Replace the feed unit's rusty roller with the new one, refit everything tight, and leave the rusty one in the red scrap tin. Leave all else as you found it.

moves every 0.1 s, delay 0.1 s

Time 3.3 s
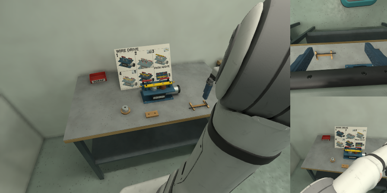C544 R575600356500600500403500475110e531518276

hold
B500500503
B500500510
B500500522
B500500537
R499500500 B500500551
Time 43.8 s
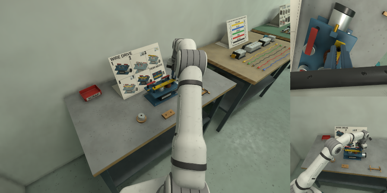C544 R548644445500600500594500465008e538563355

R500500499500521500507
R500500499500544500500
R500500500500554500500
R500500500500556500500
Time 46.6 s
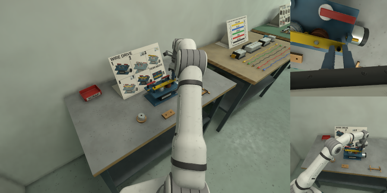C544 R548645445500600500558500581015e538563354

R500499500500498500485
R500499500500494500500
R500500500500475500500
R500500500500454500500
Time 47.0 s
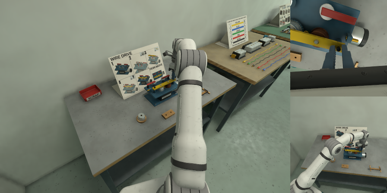C544 R548644445500600500536500593008e538563355

R500500500500443500500
R500500500500440500500
R500500500500440500500
R500500500500440500500
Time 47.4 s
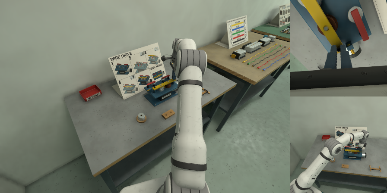C544 R548644445500600500451500587008e538563354

R500500500500439500500
R500500500500439500500
R500500500500440500500
R500500500500440499500
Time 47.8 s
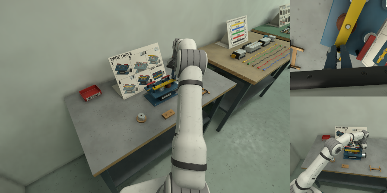C544 R548644445500600500404500527008e538563354

R500500501500440499500
R500500501500440500500
R500500501500439500500
R500500501500439500500
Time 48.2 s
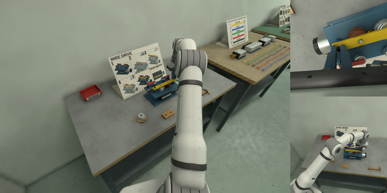C544 R548644445500600500418500443008e538563355

R500500500500440500500
R500500500501440500500
R500500500501439500500
R500500500500439500500
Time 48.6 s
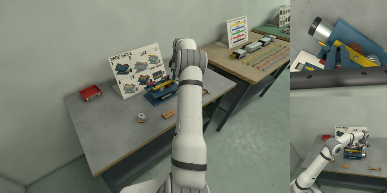C544 R548644445500600500505500400008e538563354

R500500500500440499500
R500500500500440499500
R500500500500440500500
R500500500500444500500
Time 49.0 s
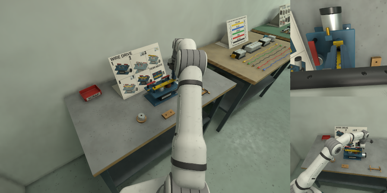C544 R548644445500600500573500432008e538563355

R500500500500464500500
R500500500500486500500
R500500500
hold
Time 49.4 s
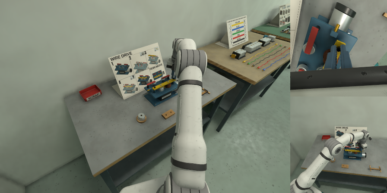C544 R548644445500600500591500459008e538563355

R500500500500501500514
R500500500500500500511
hold
hold
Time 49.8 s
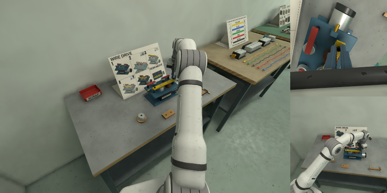C544 R548644445500600500591500459017e538563355

hold
hold
R500498499
R500492499
R500486499500501500500
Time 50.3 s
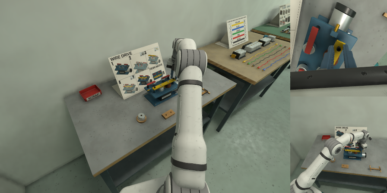C544 R548643445500600500591500459019e538563354

R499485499500506500500
R497488498500511500504
R495493497500518500500
R493496495500524500500
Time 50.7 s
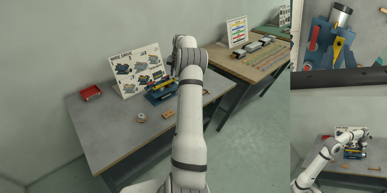C544 R547638444500600500583500445023e537560353

R491498493500534500500
R488498492500542500500
R486498491500549500500
R485499490500553501500
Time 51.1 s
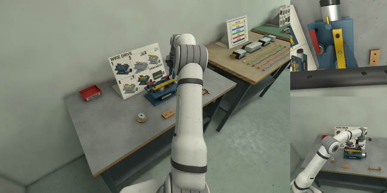C544 R542637441500600500538500408023e535557350

R486498490500554501503
R486498489500554500500
R485498489500554500500
R485498490500554500496
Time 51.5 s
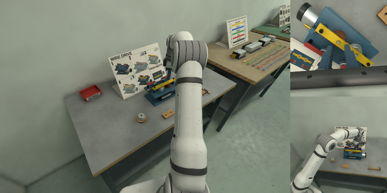C544 R536637436500600500461500408026e532552346

R486498490500554500500
R485499490500554501500
R485499490500555501500
R486498490500555501500
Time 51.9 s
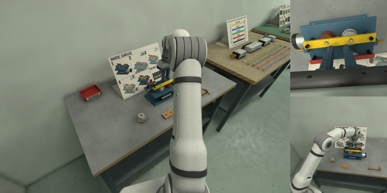C544 R530636432500600500407500464020e529548343

R486498490499554500500
R485498489499554500500
R485499490500554500500
R485499490500554501500
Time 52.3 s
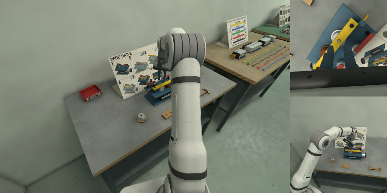C544 R523636427500600500414500551020e526545340

R485498490500554501500
R486498490500554500500
R487499490500549500500
R488500492500543500500
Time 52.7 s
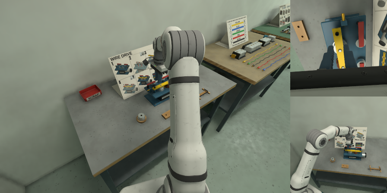C544 R517635424500600500464500593020e524542336

R491502494500533500500
R494504496500524500500
R497509497500514501500
R498513498500507501500
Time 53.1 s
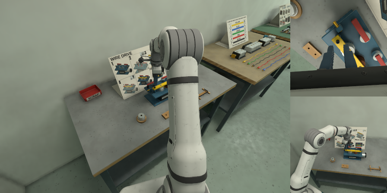C544 R514637422500600500501500600020e523542336

R500510499
hold
R500500500
hold
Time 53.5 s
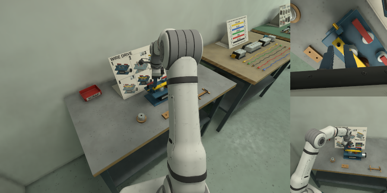C544 R514640421500600500503500600020e523542336

R500501500500500500495
R500505500
R500510500
R500513500500500500506
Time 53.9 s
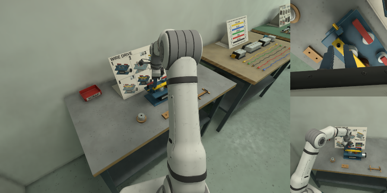C544 R514642421500600500503500600015e523543337

R500512500
R500507500
hold
hold
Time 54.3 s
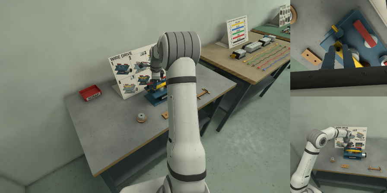C544 R514645421500600500503500600016e523544338

R500499499500500500484
hold
R500500500
hold
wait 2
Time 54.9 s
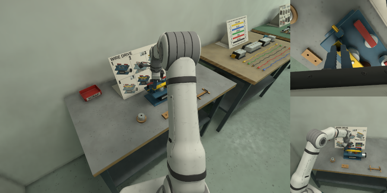C544 R514645421500600500503500600008e523544338

hold
hold
R500500500500477500500
R500500500501454499500
R500500500501444499500
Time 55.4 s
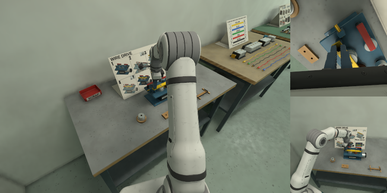C544 R514645421500600500471500596008e522544338

R500500501500443500500
R500500501499443500500
R500500501500443500500
R500500501500443500500
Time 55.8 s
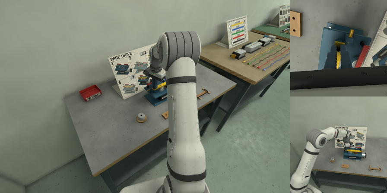C544 R514645421500600500409500542008e523544338

R500500501500443499500
R500500501501443499500
R500500501501443500500
R500500501500443500500
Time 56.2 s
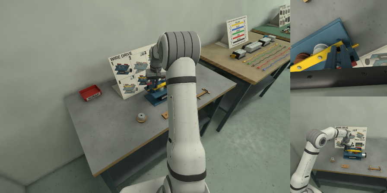C544 R514645421500600500408500461008e522544338

R500500501500443500500
R500500501500443500500
R500500501500443500500
R500500501500443500500
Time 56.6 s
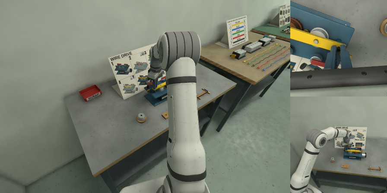C544 R514645421500600500468500405008e522544338

R500500501501443500500
R500500500501444500500
R500500500500444500500
R500500500500443499500
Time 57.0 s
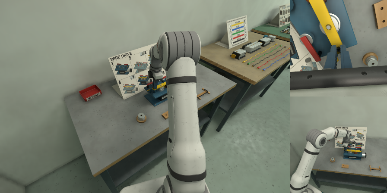C544 R514645421500600500549500413008e523544338

R500500500500443500500
R500500500500443500500
R500500500500447500500
R500500500500467500500
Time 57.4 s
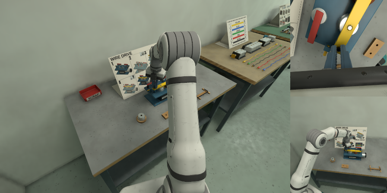C544 R514645421500600500597500476008e523544338

R500500500500492500514
R500500500500523500508
R500500500500547500500
R500500500500558500500
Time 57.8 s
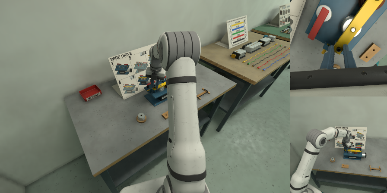C544 R514645421500600500588500453016e523544338

R500500500500561500500
R500500500500561500500
R500500500500561500500
R500500500500561500500
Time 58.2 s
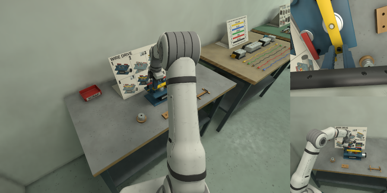C544 R514645421500600500519500402016e522544338

R500500500500561500500
R500500500500561500500
R500499499500561500500
R500499499500561500500
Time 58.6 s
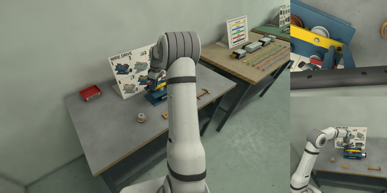C544 R514645421500600500435500424016e522544338

R500500500500561500500
R500500500500561501500
R500500500500561501500
R500499500500561500500
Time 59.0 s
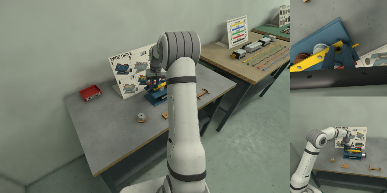C544 R514645421500600500401500515016e523544338

R500500500500561500500
R500500500500561500500
R500500499500561500500
R500500500500561500500
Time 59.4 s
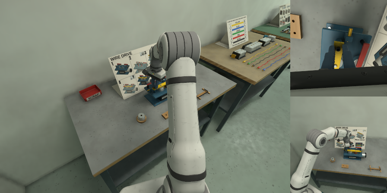C544 R514645421500600500441500581016e522544338

R500500500501561500500
R500499500501561500500
R500499499500561501500
R500500500500561501500
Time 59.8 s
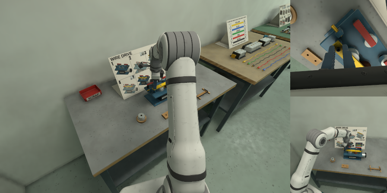C544 R514645421500600500526500596016e522544338

R500500500500561500500
R500500500500561500500
R500499500500557500500
R500500500500536500500
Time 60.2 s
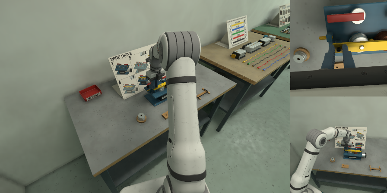C544 R514645421500600500591500541016e522544338

R500500500500513500500
hold
hold
R500500500500499500484
R500500500500494500500
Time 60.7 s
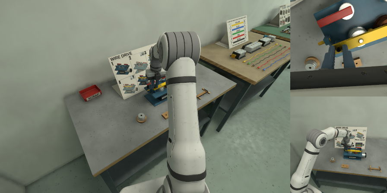C544 R514645421500600500595500530016e522544338

R500499499500475500500
R500499499500454500500
R500499499500442500500
R501499500500439500500
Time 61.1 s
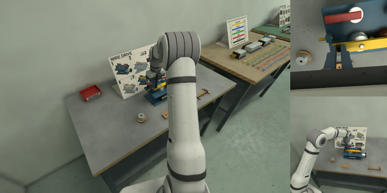C544 R514645421500600500572500570009e522544338

R501499500500439500500
R501499500500439500500
R501499500501439500500
R501499500501439500500
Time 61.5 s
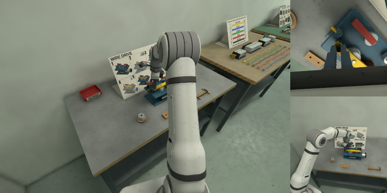C544 R514645421500600500479500598009e523544338

R501499501500439499500
R501499501500439499500
R501499501501439499500
R501499501501439500500
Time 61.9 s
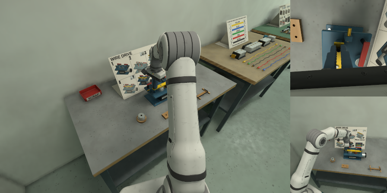C544 R514645421500600500410500544009e523544338

R500499501500439500500
R500499502500439499500
R500499502501439499500
R500499502501439500500
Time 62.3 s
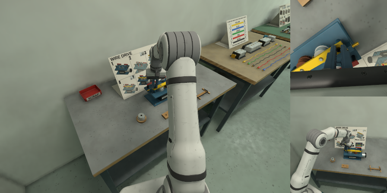C544 R514645421500600499410500457009e522544338

R499499502501439500500
R499499501501439500500
R499499501501439500500
R499499501500439500500
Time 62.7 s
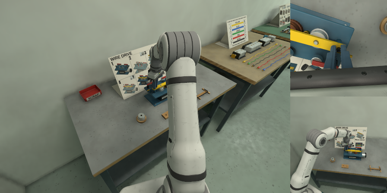C544 R515645421500600500477500403009e522544338

R499499501500439500500
R499499500500439500500
R499499500500439500500
R499499500500439500500
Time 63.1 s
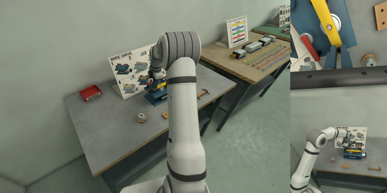C544 R515645421500600500562500422009e522544338

R499499500500439500500
R499499500500443500500
R499499499500465500500
R500499499500492500515
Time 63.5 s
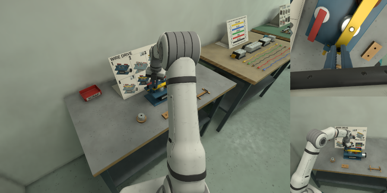C544 R514645421500600500598500482009e522544338

R500499499500523500507
R500499499500547500500
R500500500500558500500
R500500500500560500500
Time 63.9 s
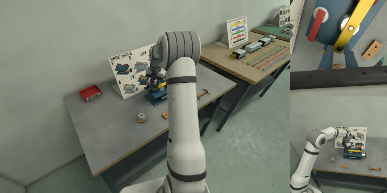C544 R514645421500600500583500444018e522544338

R500500500500561500500
R500500500500561500500
R500500500500561500500
R500500500501561500500
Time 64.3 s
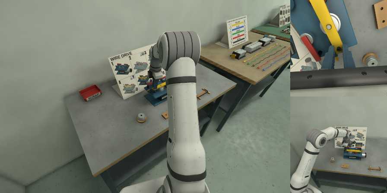C544 R514645421500600500508500400016e522544338

R500500500501561500500
R500499499500561501500
R500499500500561501500
R500500500500561500500
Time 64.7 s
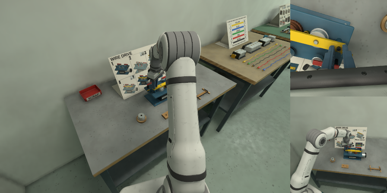C544 R514645421500600500427500432016e523543338

R500500500500561500500
R500500500500561501500
R501499500500561501500
R500500499500561500500
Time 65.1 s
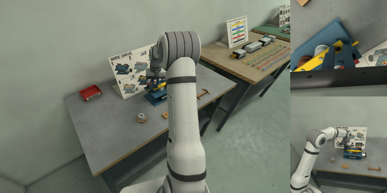C544 R514645421500600500403500526016e522544338

R500500500500561500500
R500500500500561501500
R500500500500561501500
R500500499500561500500
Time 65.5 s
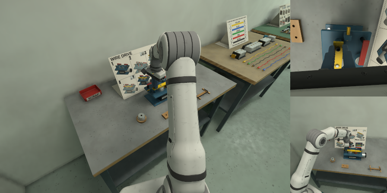C544 R514645421500600500450500587016e523544338

R500499500500561500500
R500499500500561500500
R500500500500561500500
R500500500500561500500
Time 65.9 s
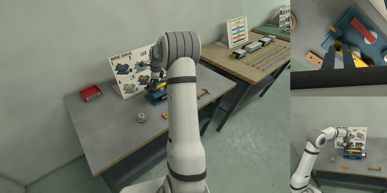C544 R514645421500600500537500593016e522544338

R500500500501561500500
R500500500501557500500
R500500499500536500500
R500499500500514500500
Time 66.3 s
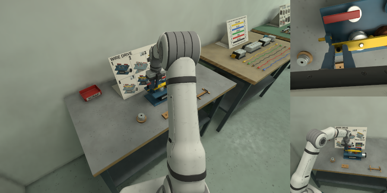C544 R514645421500600500594500535016e522544338

hold
hold
R500500499500498500484
R500500500500494500500
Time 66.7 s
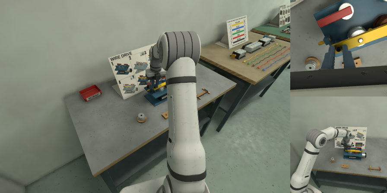C544 R514645421500600500595500531012e522544338

R500500500500474500500
R500500500500453500500
R500500500500443500500
R500500500500440500500
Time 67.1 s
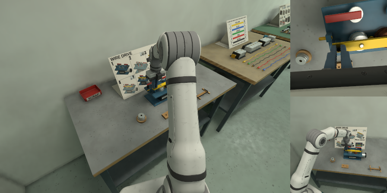C544 R514645421500600500571500570008e522544338

R500500500500439500500
R500500500500439500500
R500500500500439499500
R500500500500439499500
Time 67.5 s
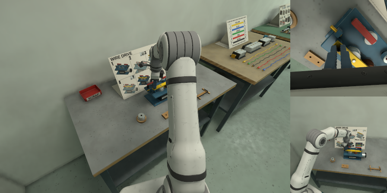C544 R514645421500600500490500599008e522543338

R500500501500439500500
R500500501500439500500
R500500501500439500500
R500500501500439500500
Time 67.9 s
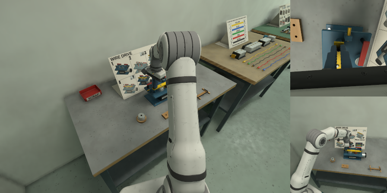C544 R514645421500600500416500554008e523544338

R500500501500439499500
R500500501501439499500
R500500501501439500500
R500500501500439500500
